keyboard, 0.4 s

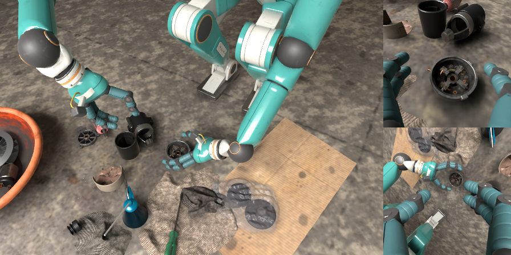R -188 531 469, 48 88 2, -88 48 -3, 50, tips 0 -34 145, 12 33 146, -12 33 146. L -78 788 548, -81 47 36, 41 1 91, 112, tips 0 65 146, 12 -63 147, -12 -64 147. Camera 846, -3 78 63, 100 4 0

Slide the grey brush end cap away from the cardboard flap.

R> x1 L> d1 r9 w1
